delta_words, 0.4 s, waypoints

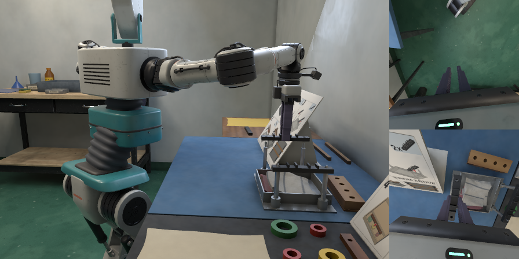R 292 236 929, 0 100 0, -8 0 -100, 21. L -277 250 1513, -5 97 24, -98 0 -18, 19. Base. Camera 1180, 0 23 97, 100 0 0

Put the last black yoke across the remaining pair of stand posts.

R down 14 away 2 close 21
